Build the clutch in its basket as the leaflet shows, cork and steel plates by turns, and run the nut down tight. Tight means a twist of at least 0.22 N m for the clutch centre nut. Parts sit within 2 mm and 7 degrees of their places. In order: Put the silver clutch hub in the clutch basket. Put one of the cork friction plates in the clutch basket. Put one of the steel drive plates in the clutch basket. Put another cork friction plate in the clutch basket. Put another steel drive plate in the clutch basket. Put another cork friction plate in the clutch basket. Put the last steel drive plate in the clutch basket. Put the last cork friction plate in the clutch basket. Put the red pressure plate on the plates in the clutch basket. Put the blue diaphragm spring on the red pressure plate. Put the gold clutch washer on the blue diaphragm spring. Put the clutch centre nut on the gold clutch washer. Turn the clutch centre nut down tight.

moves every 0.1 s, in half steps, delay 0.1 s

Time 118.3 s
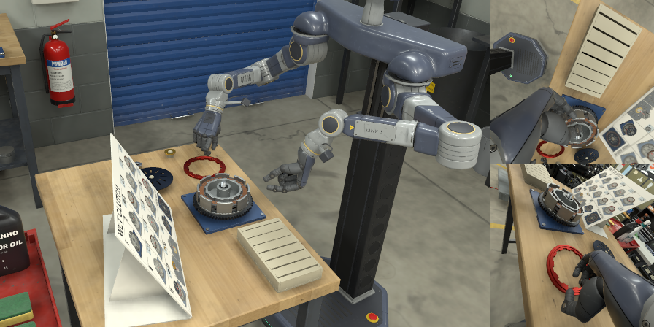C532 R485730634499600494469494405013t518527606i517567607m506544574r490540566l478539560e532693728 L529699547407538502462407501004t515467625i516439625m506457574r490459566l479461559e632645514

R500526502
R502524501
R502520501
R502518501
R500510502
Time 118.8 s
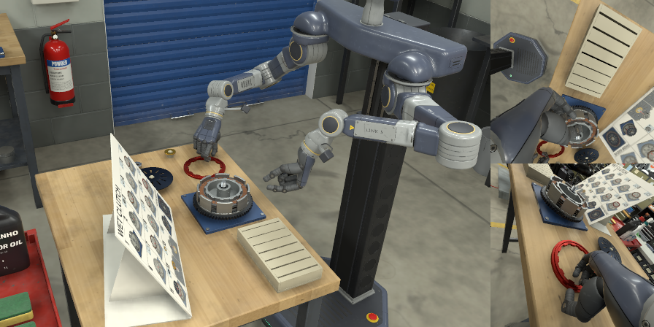C532 R485736634499600494469494405013t518527606i517567607m506544574r490540566l478539560e534696727 L529699547407538502462407500004t515467625i516439625m506457574r490459566l479461559e632645514

hold
Rt500504501i500496501 L500500502
hold
Ri501495500
Rt500503501i501494500
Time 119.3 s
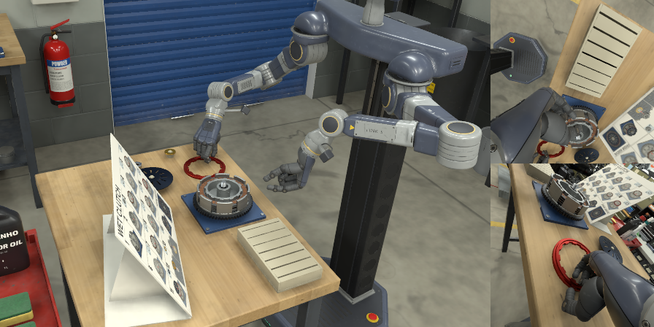C532 R485738635498600494469494405009t518530606i517564608m506543574r490540566l478539560e535696727 L529699548407538502462407501004t515467625i516439625m506457574r490459566l479461559e632645514

hold
Rt500502500i500495500
Rt500501499i500496498l501500499
Rt501509495i502489493m500500497r500500498l501500498
Rt502517490i504483488r500500497l501500497
Rt502519490i504482488m500500497
Rt502521489i504480487m500500497r500500497l501500497
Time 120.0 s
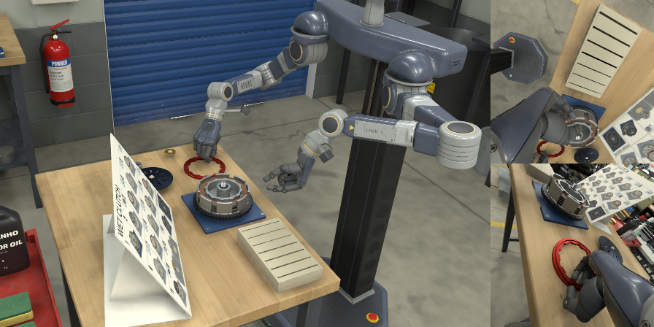C532 R485738635498600494469494405004t518532606i518559608m506544572r490540564l479539558e535696727 L529699548407538502462407500004t515467625i516439625m506457574r490459566l479461559e632645514

Rm500500497r500500497
R502502500i504479486m500500497l500500498
Rt502520488m500500497r500500497l500500498
hold
Rm500500497r500501497l500501498
R502500500
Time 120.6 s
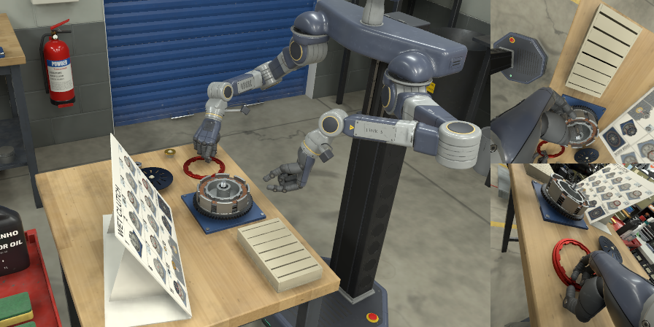C532 R485738635498600494469494405003t518533606i519559608m506544567r490540559l479540554e535696727 L529699548407538502462407501004t515467625i516439625m506457574r490459566l479461559e632645514

R504494499m500500497l500501498
R504486499
R502474500m500501498r499501499l500501499
R502466500
R502458501
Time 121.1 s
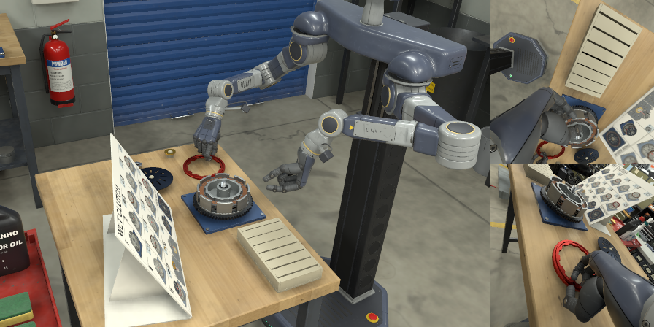C532 R485735634499600494469494405003t519533606i519559609m506544563r490541557l478541552e534695727 L529699547407538502462407500004t515467625i516439625m506457574r490459566l479461559e632645514

R502452501i504479484r500501499e479478505
R502462501
R502476500500498500500
R502488500
hold
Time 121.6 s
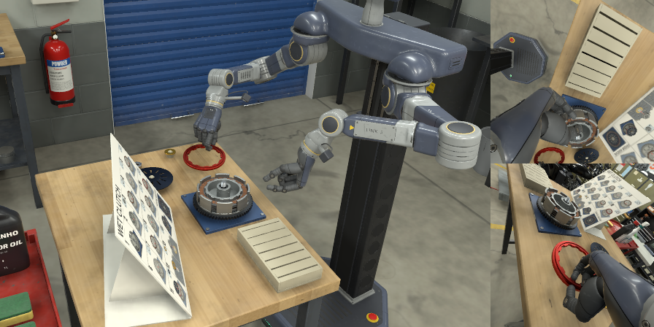C532 R485726634499600494469494405003t518534606i518559609m506545563r490542556l478542551e530691729 L529699548407538502462407500004t515467625i516439625m506457574r490459566l479461559e632645514

hold
hold
R503486497
R508470490498500500500
R513446478496500499500
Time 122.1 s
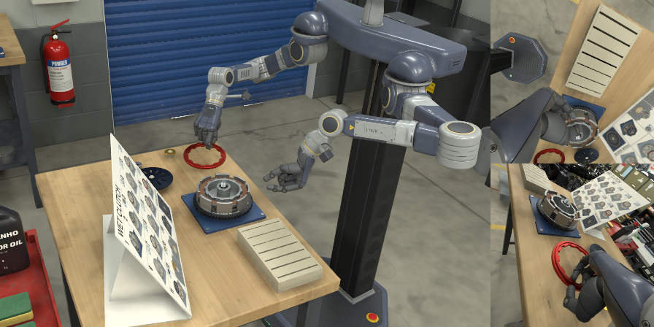C532 R486723634499600494469494405003t518534606i518559609m506545563r490542556l478542551e529691729 L529699548407538502462407501004t515467625i516439625m506457574r490459566l479461559e632645514

R517428469493498498500
R521428453493498498500e447472478
R523440438e436472467
R524462424496500499500e433480449
R527480411
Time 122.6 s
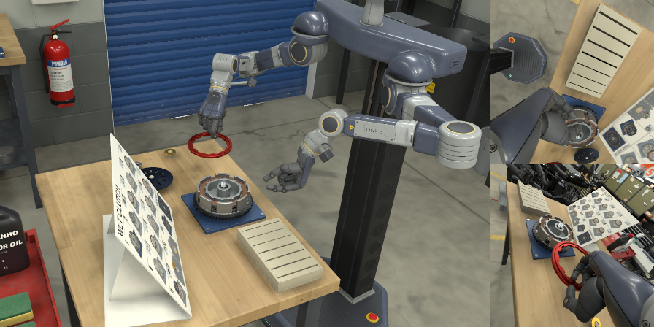C532 R490707621500600490470491405003t518534606i518559609m506545563r490542556l478542551e517685724 L529699548407538502462407501004t515467625i516439625m506457574r490459566l479461559e632645514

R527490404
R529494402496498501500
R529496402e450492412
R528498406e459490411
R524510424e475500426
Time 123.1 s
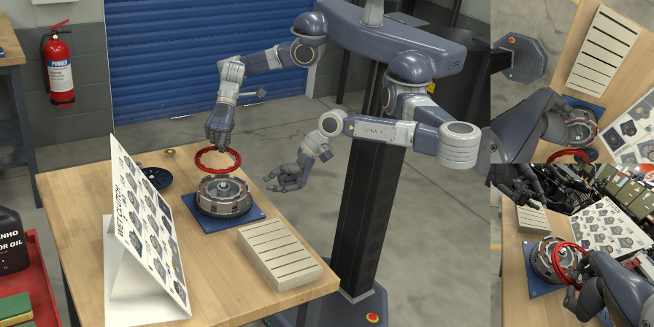C532 R498705594501599488471489405003t518534606i518559609m506545563r490542556l478542551e501682702 L529699547407538502462407500004t515467625i516439625m506457574r490459566l479461559e632645514

R521524443e490510447
R517536461e500518467
R514540476
R510532489t502519489i505478483r500501500
R503520497
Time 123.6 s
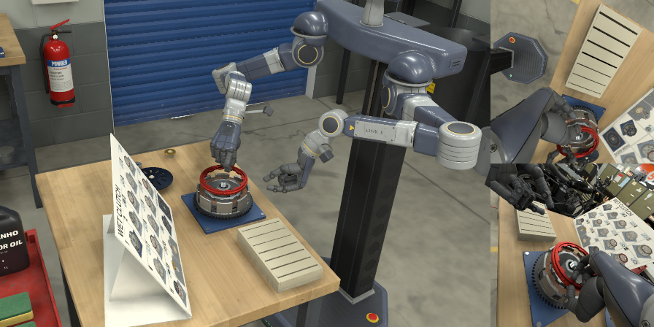C532 R502713581501599488471489405003t518534606i518559609m506545563r490542556l478542551e498684688 L529699547407538502462407500004t515467625i516439625m506457574r490459566l479461559e632645514

R500508502
R500502502498500500500
hold
hold
R500500502503500497500
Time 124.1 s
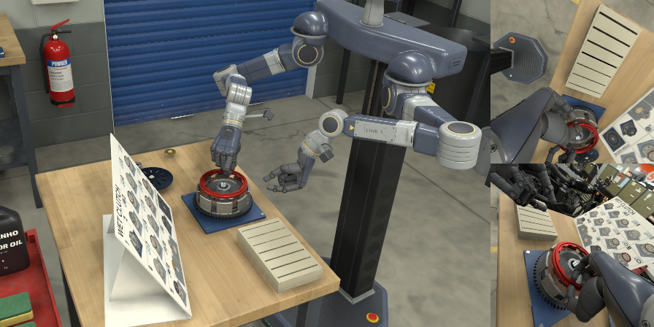C532 R502716581501599488471488405003t518533606i518559609m506545563r490543556l478542551e499686688 L529699547407538502462407500004t515467625i516439625m506457574r490459566l479461559e632645514

R500504502505498495500
R500508500503498495500
R500508502501498498500
R503508503
R501508504
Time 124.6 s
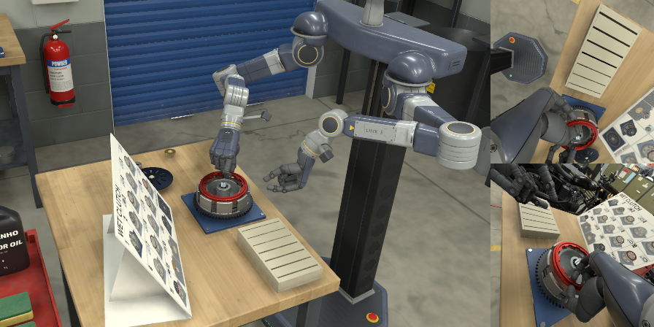C532 R502718581504599491472492404003t518533606i518559609m506545563r490543556l478542551e498686687 L529699547407538502462407500004t515467625i516439625m506457574r490459566l479461559e632645514

R501510504
R503508503498500500500
R502504501
hold
hold
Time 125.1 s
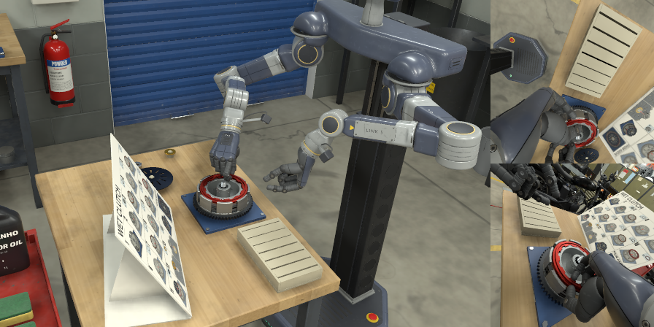C532 R502720581504599490472492404003t518533606i518559609m506545563r490543556l478542551e499688688 L529699547407538502462407500004t515467625i516439625m506457574r490459566l479461559e632645514

hold
Lt500501500i500498501m500500501
Lt500511502i500487503m499499510
Lt500527502i501472502m498488532
Lt500538500i505464500m498462547
Lt500535496i504471497m499441538
Lt500522496i506481496m502454518
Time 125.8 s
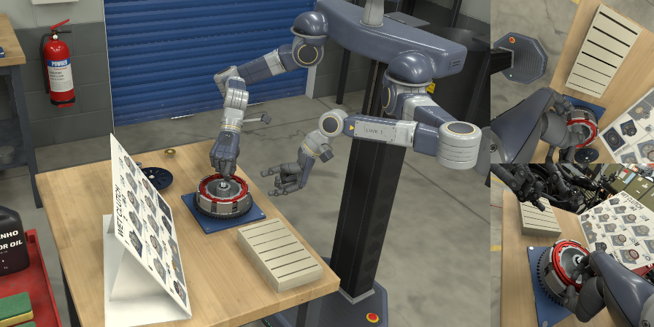C532 R502720581504599490472492404003t518533606i518559609m506545563r490543556l478542551e499688688 L529699547407538502462407500046t515490627i517413628m505446607r490459566l479461559e632645514

Li504491498m502474502
Lm502489500
hold
hold
Rt501510495i503488492 Lm500499500
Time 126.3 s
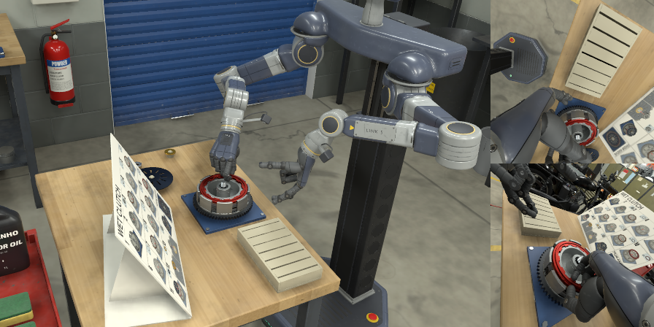C532 R502720581504599490472492404003t518533606i518559609m506545563r490543556l478542551e499688688 L529699547407538502462407500096t515512623i523394624m507395625r490459566l479461559e632645514

Rt501500500i500499500
Rt499498500i499501500
Rt499497501i498503500
Rt500495501i499507500m500500501r500500501l500500501
R500500502t500495500i499507499m500499506r500499502
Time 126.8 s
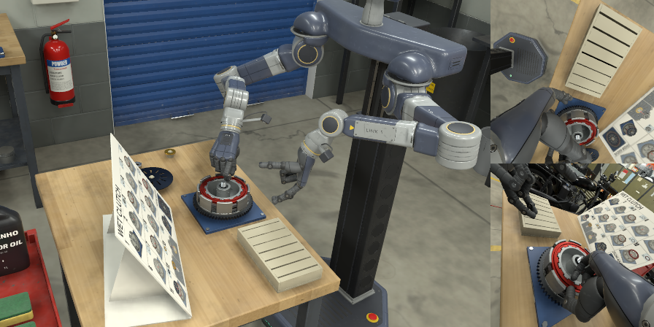C532 R502720581504599490472492404006t518532607i518560609m506545563r490543556l478542551e499688688 L529699547407538502462407500096t515512623i523394624m507394625r490459566l479461559e632645514

Rt500497499m500498507r500498506l501498505
Rm500499507r500499504l500499504
Rm500500506
Rr500500502l500500502
R502494501
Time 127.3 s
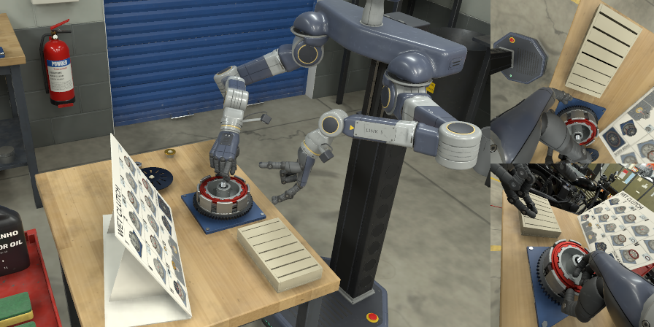C532 R502720581504599490472492404013t518527606i517567608m506543571r490541561l478540556e499688688 L529699547407538502462407500096t515512623i523394624m507394625r490459566l479461559e632645514

R502486501m500500501r500500502
R500472502m500500501r500500502l500500502
R501454504r500500502e484472494
R494446518499498502500e485468508
R480450542499496502500r500499501l501499501e495476536
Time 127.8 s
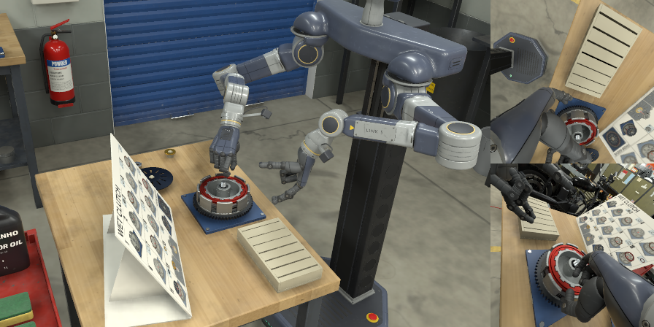C532 R502714581504599490472491404013t518527606i517567608m506543574r490541564l478540559e498684687 L529699547407538502462407500096t515512623i523394624m507394625r490459566l479461559e632645514

R465458567497494503500r500499501e509484566
R456466586495490505500
R451472597493488506500
R449474600493490506500
R449478598495490505500t499498500i500501499 L494498508500498500500
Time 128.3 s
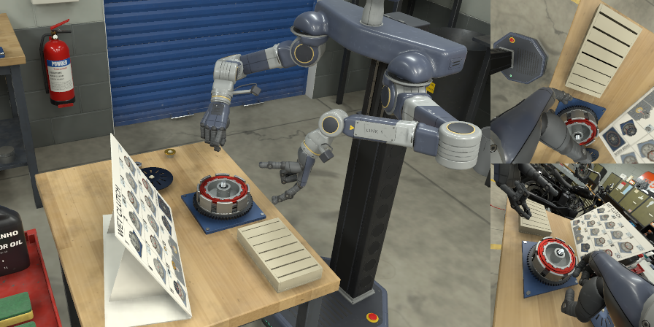C532 R492703599500599486479486403013t518527606i517567608m506543574r490540566l479539560e502681706 L529699548407538502462407500096t515512623i523394624m507394625r490459566l479461559e632645514

R444484595495488505500e545504563 L484496519500494498500
R439494594493488504500t499494501i499505500e546508552 L465496540501486496500
R437502594492488502500t499495500e543512539 L440494563502478491500
R437508593492486500500t499493500i499507500e533514525 L422492582501472489500
R440512588494488500500e522510515 L414490592501470489500
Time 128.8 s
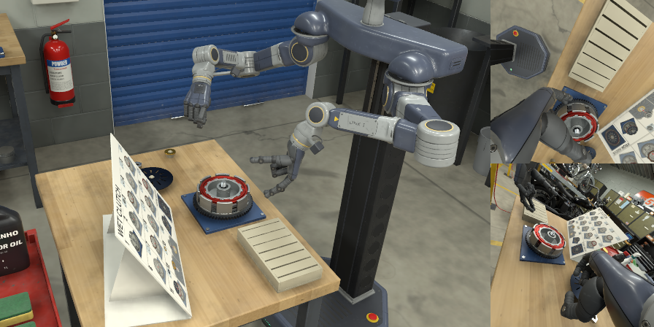C532 R478700623498598480489480403018t517523607i517570608m506543574r490540566l479539560e515684722 L524699553408540495460408497096t515512623i523394624m507394625r490459566l479461559e614644513

R452510572494490501500t500496501i500505500e512504507 L415492594501470489500
R469504547496492501500t500498500 L416496592502470491500
R486502526 L419504585502474493500t500492501i500508501m500505500
L419518579502480493500
R502498500 L419534570501488496500t500486501i501514501m500512500e414524592
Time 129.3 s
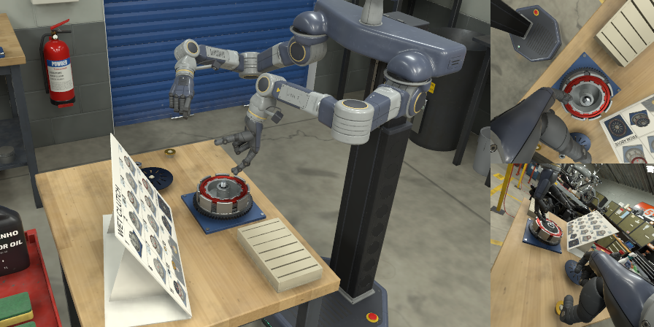C532 R465702641500597474498474403028t516517607i516577608m506543574r490540566l479539560e519686724 L498698579419550470454413482096t515511623i523396625m507395625r490459566l479461559e571642532

L418546566t500487500i501512500m500512500e430528590
L417554563500500502500t500487500i500512500m500512500e440538590
L416560559t500486500i500511500m500512500e452542593
L419562554t500484500i500512500m500512500e457542600
L426562550t500486500i500512500m500512500
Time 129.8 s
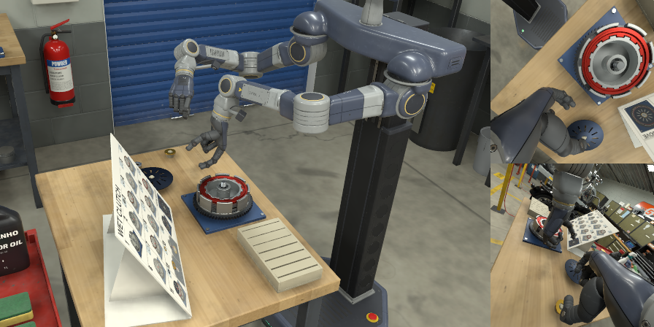C532 R465702641500597474498475403028t516517607i516578608m506543574r490540566l479539560e519686724 L474711596422552465453414479062t515491624i524416626m506412625r490459566l479461559e552651558

L447560534t500490500i500512500m500512500
L472558513t500491500i500513500m500512500
L489546499t500492500i500513500m500512500
L499532494t500491500i500506500m500513500
L501518496t500497500i500505500m500506500
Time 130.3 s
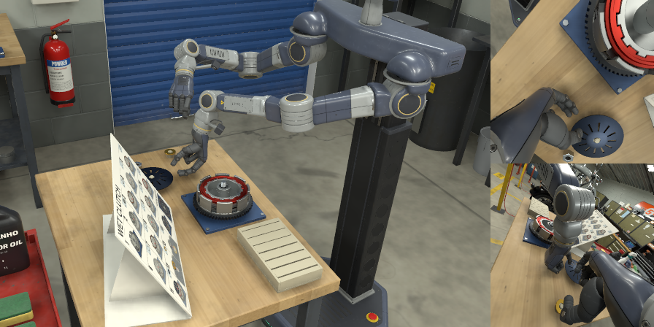C532 R465702642500597474498474403028t516517607i516578608m506543574r490540566l479539560e519686724 L461727604422551465453414479025t515473624i524435626m506431626r490459566l479461559e547661576

Lt500497500m500504500
Li500503499
Lt501492498i499505498m500504499r500500499l500500499
L502500500500500500500t501486496i499507498m499506498r500500497l500500497
Lt500499500i500499500m500499500r500501500l500500501
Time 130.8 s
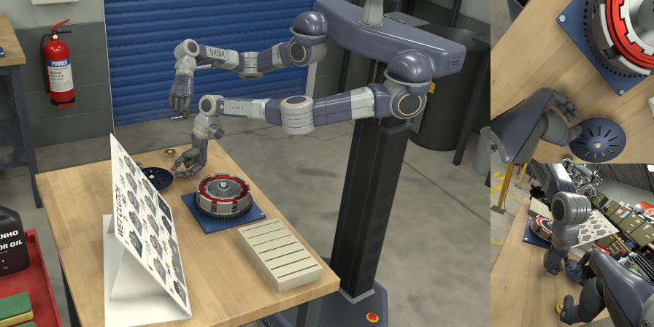C532 R465702641500597474498474403028t516517607i516578608m506543574r490540566l479539560e519686724 L461729604421551465453414479011t515467624i524441625m506441625r490459566l479461559e548662576

Lm500497501r500500501l500500501
Lr500500502
Li500498501m500497501
R504498499
R503498497
Lm500498501
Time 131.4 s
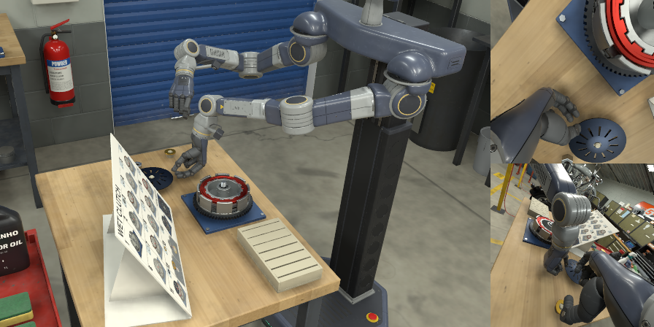C532 R465702641500597474498474403028t516517607i516578608m506543574r490540566l479539560e519686724 L461729604422552465453414479010t515466624i524440625m506441625r490460566l479461559e548662576

Lm500497501
hold
L501500498m501497501
L492504494
L482508488
L476508486
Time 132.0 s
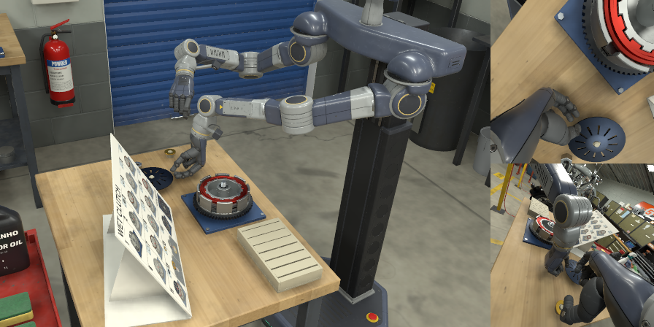C532 R465702641500597474498474403028t516517607i516578608m506543574r490540566l479539560e518686724 L460730603422552466453414479010t515466624i524440626m507441625r490460566l479461559e547662577

L476508486t500497500i500505500m500503501
L485508489t500496500m500502500
Lt500496500i500506500m500499500
Lt500496500i500506500
Lt500495498i499503498m499503499
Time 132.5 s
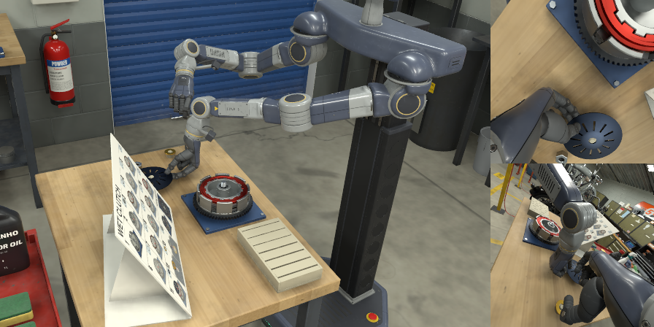C532 R465702641500597474498474403028t516517607i516578608m506543574r490540566l479539560e518686724 L456730601422552466452415479003t515463624i524445626m507445625r490460566l479461559e547663582

Lt501485494i498508496m499508497r500500498l500500498
Lt503476489i497512494m499513494r500500497l501500497
Lt504474488i497512494m499512493
Li497512495m499513494r500500497l501499497
Lr500500497
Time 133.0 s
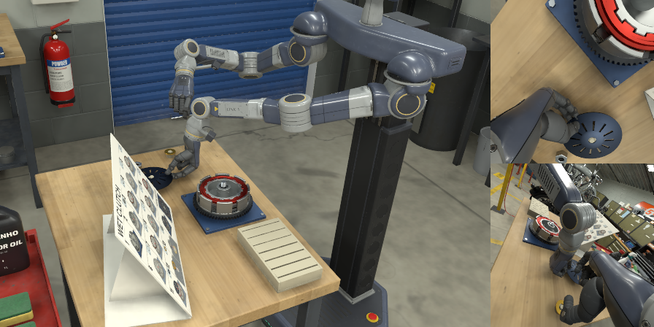C532 R465702641500597474498474403028t516517607i516578608m506543574r490540566l479539560e518686724 L456730601422552466453414479000t515460623i523447625m506447625r490460563l479461557e547664582

Lm499513493l500500498
Lr500500497l500500498
hold
Lr500499497l500499498
L503498497497500505500
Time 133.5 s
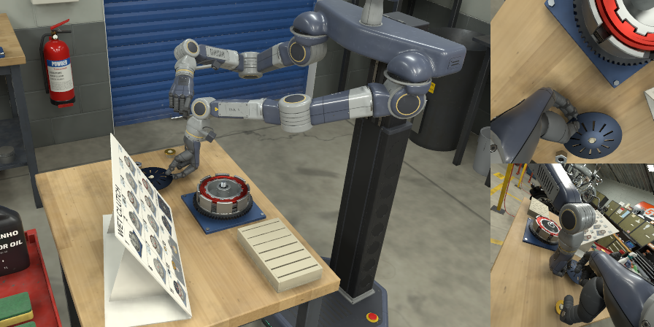C532 R465702641500597474498474403028t516517607i516578608m506543574r490540566l479539560e518686724 L455731601421551466453414479000t515460623i523447625m509447625r490460559l479460553e547664582

L503496497495500512500
L503492497491500521500t503477489m496513492r500499499l500499499e500490477
L504486499487498530500
L504480499485500537500
L504474501485500537500r499499499l500499499
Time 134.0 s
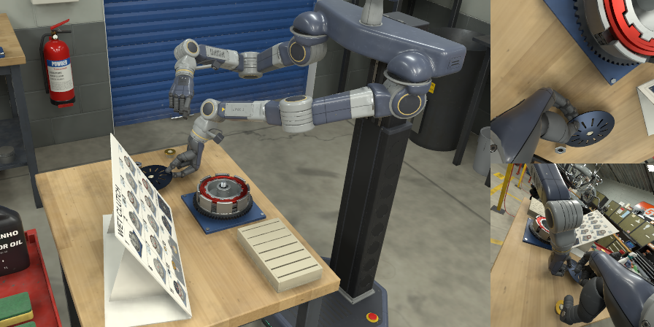C532 R465702641500597474498474403028t516517607i516578608m506543574r490540566l479539560e518686724 L455728601414533461470406487000t515460623i522448625m509448624r490458557l478459552e547662577

L505464503485500537500
L505450503485500537500
L510442498484500535500
L518440491486500533500t503475488i499509496m497511494r500499499
L541442481489500523500e506466466
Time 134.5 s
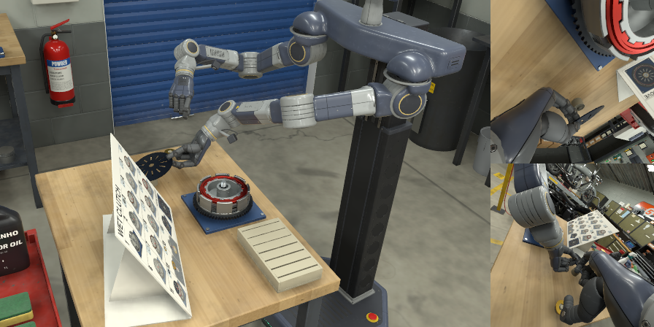C532 R465702641500597474498474403028t516517607i516578608m506543574r490540566l479539560e518686724 L456715601409497460502400501000t515461623i522449624m508449624r490458556l478458551e547657573

L565448471494500516500e510456450
L577454464497500511500
L583460460496500507500i498507497
L583466460497498505500
L583476460497498505500
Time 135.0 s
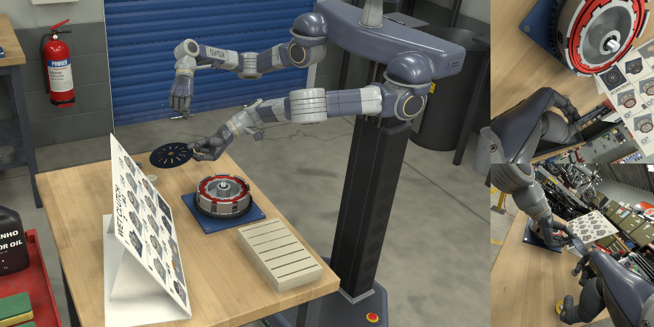C532 R465702641500597474498474403028t516517607i516578608m506543574r490540566l479539560e518686724 L474702592409485461514401506000t515461623i523449624m509449624r490457556l478458551e551647559

L583488460
L585496460e526486456
L584502458e525490463
L584506458e527494462
L583508460e528498464
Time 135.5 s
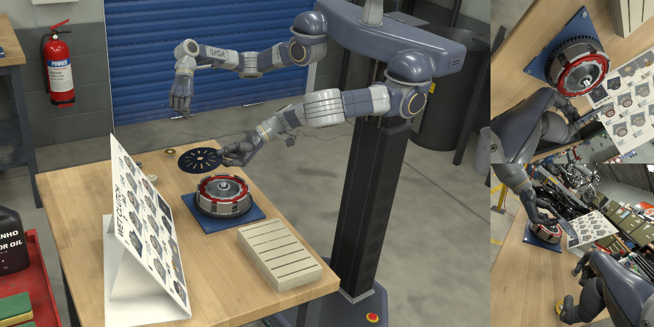C532 R465702641500597474498474403028t516517607i516578608m506543574r490540566l479539560e519686724 L497701582410483461515401507000t515461623i523449624m509448624r490457556l478458551e559642546

L575504464
L557504473
L537502482t504474488m496512494
L518500491
hold
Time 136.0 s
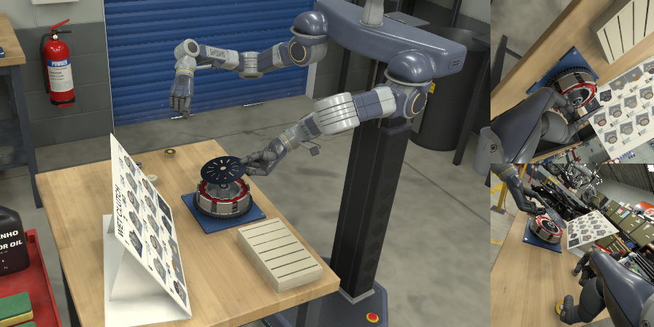C532 R465702641500597474498474403028t516517607i516578608m506543574r490540566l479539560e519686724 L512702574410483461515401507000t515461623i523448624m504449624r490457556l478458551e565641538

Li498509496m503506497
hold
hold
Lt501476489i498510496m500510495
L503498497m499511494
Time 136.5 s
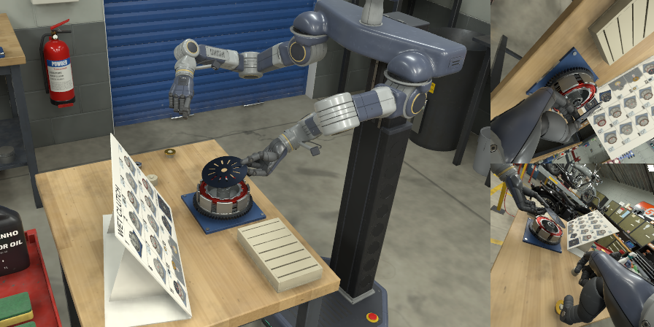C532 R465702641500597474498474403028t516517607i516578608m506543574r490540566l479539560e519686724 L512702574410483460515401507000t517460623i524447625m507448624r490457556l478458551e566641538

hold
hold
hold
L502510500499496494500
L500522502497492486500t500475488i497508497m497512494
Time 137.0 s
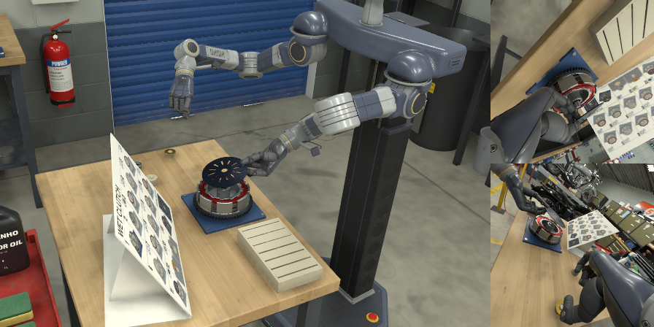C532 R465702641500597474498474403028t516517607i516578608m506543574r490540566l479539560e519686724 L512702574410484460515401507000t517460624i524448625m508448624r490457556l478458551e566641537

L499524502496494485500
L499520502498496490500
L502516500499498496500i498510496m500509495
L504512499
hold
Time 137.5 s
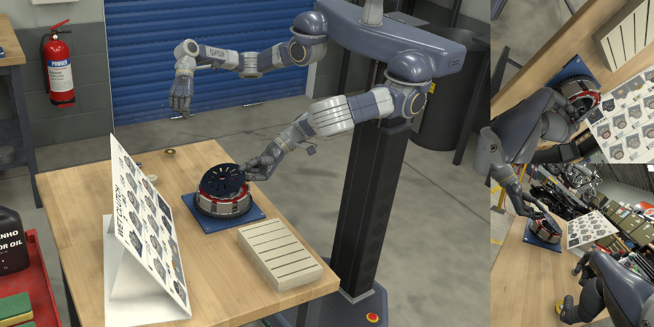C532 R465702641500597474498474403028t516517607i516578608m506543574r490540566l479539560e519686724 L511708574410491457505401510000t516460623i523447625m504449624r490457556l478458551e563644540

hold
hold
L500502494493492498500
L500502494490486492500
L500504494495488487500
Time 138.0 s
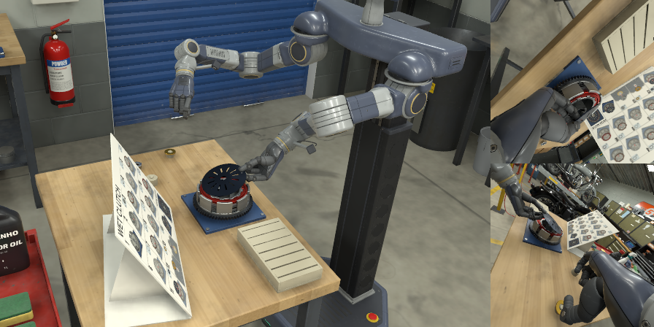C532 R465702641500597474498474403028t516517607i516578608m506543574r490540566l479539560e518686724 L511709575412493454502401511000t516460624i523447625m504450624r490457556l478458551e562644541

L502508493504494483500
L502508493508498482500t500475488m501507496
L502508493509500479500e512482489
L502506493509500479500
L503504495509500479500
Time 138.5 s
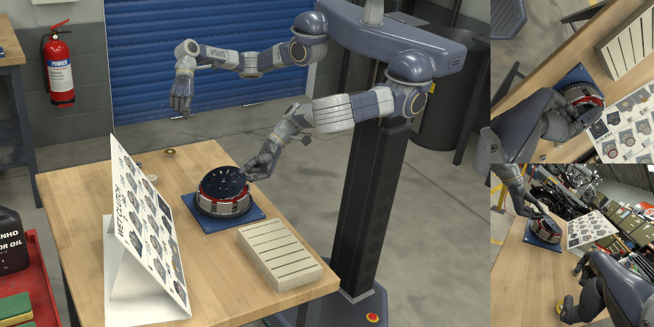C532 R465702641500597474498474403028t516517607i516578608m506543574r490540566l479539560e518686724 L511710574414511451484401506000t516460623i523447625m506450624r490457556l478458551e563642540

L501504498511500479500
L502502500511500479500
L502502501511500479500t499477489i498511495
L502502501511500479500
L500502502511500479500
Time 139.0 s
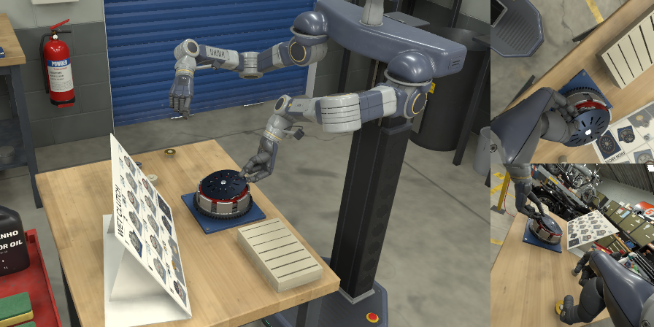C532 R465702641500597474498474403028t516517607i516578608m506543574r490540566l479539560e518686724 L512712574418533453464407497000t516459623i524446625m506449624r490457556l478458551e567639536

L500504502510500481500
L502502501507500488500
hold
hold
Lt498483493i497509496m499507496
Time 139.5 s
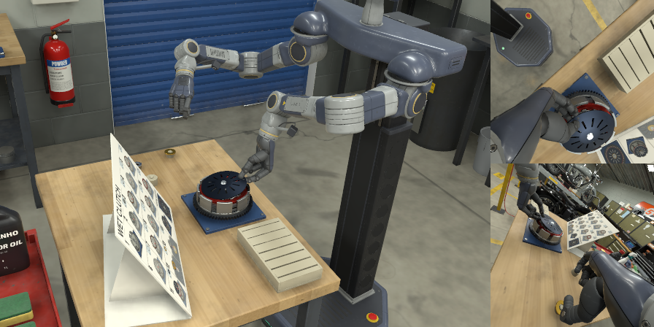C532 R465702641500597474498474403028t516517607i516578608m506543574r490540566l479539560e519686724 L512713574422545456454412491000t516458623i524446625m506448625r490457556l478458551e569639534

L505498503t499494498i499503499m500503499
L517498510t500501500i500499500m500499500
L533496516502498501500
L541490516509490510500t500501499i500498499m500498499e510494491
L541480508517480518500t500499500i500500499m500500499
L539474500525472527500t500505501i500495500m500493500r500501502l500500502
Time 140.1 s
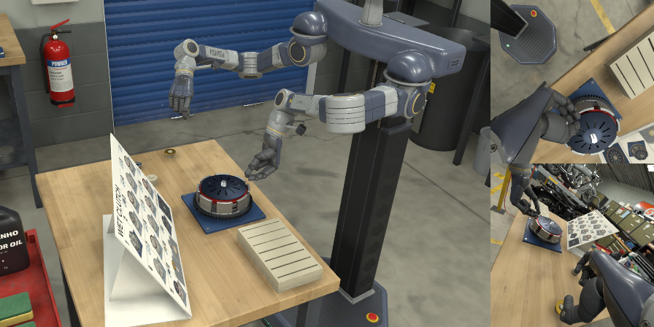C532 R465702641500597474498474403028t516517607i516578608m506543574r490540566l479539560e519686724 L518711576423543454459410485000t516460623i524444625m506446625r490457556l478458551e570638534

L538472494530468529500t499506502i500495501m500493501r500502506l501502505
L532472488532466529500t499506501r500501505l501503506
L525472483535464524500r500503505l500501503
L518472475537462517500t500502500m500499500r500502504l500500502
L514474465538462513500l500500502
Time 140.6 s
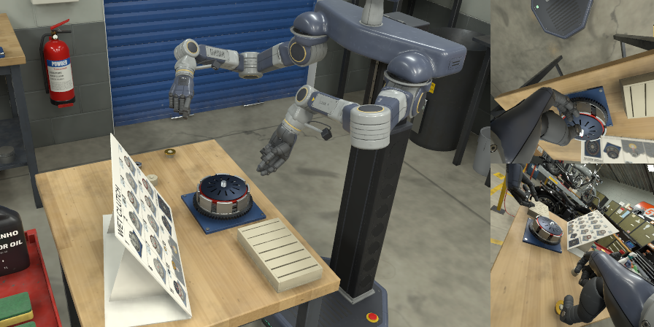C532 R465702641500597474498474403028t516517607i516578608m506543574r490540566l479539560e518686724 L526703573429541443491414450012t515466624i524439626m506439625r490460562l478460556e583641524

L509476461540462510500t500501500
L507476455541462506500r500499502e581520471
L505476453541462506500l501500501e582518475
R500500500 L505476453541462506500e579528480
R491512496506506500500 L505476453543464506500e574536489
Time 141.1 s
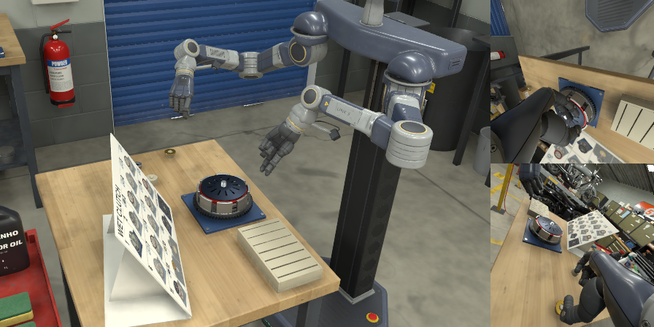C532 R465702641500597474498474403028t516517607i516578608m506543574r490540566l479539560e518686724 L528698563446558439517437425013t515467624i524439626m506439625r490460565l478460558e604647515

R480526493512512499500 L503478454543462506500l500501501e568536493
R475532490516514498500 L500482452541462508500e562540499
R472532489516514500500 L496484452541462508500t500503500i500497500m500497500e550540504
R472532489516514500500 L493488450543462506500e543540506
R475532490516514498500 L493490448543462506500t500504500i499496500m500496500e537536507
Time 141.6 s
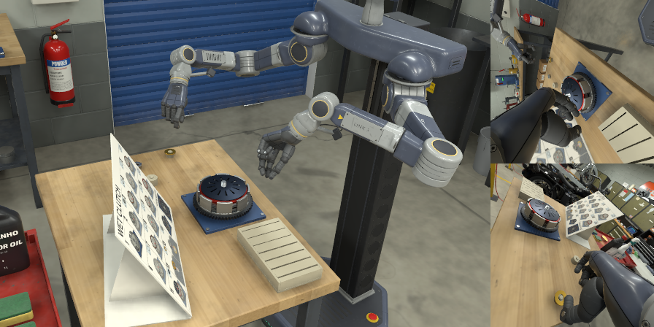C532 R459709639499599485488485402028t516517607i516578608m506543574r490540566l479539560e515683722 L528693550462578450549471418014t515468624i524439626m506438625r490460566l478461559e622657513

R477534491512512499500 L491492449541462506500t500504500i500496500m500496500
R480534493510510499500 L487494450541464506500t500504500i500496500m500496500
R484532494508508500500 L485498448541464506500t500505500i500495500m500495500
R491534496 L482500447541462506500m500497500
R495536497502502501500e498508492 L482502447541462506500t500506500i500494500m500495500
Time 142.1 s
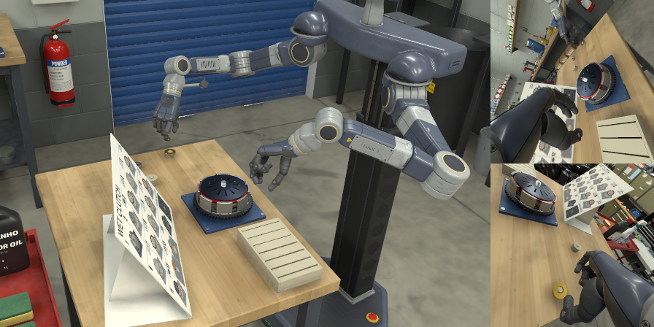C532 R452720637500600497478497403028t516517607i516578608m506543574r490540566l479539560e510682718 L525693536472593476578508439029t515475624i524431626m506431625r490460566l478461559e630667516

R495534497 L482502447541462506500t500504500i500497500
R498518499 L483504449541462506500t500506500i500494500m500494500e502522508
R502506500 L484504453539466507500t500503500i500497500m500497500
L489502464528474505500t500504500i500496500m500496500
L493500479515484502500
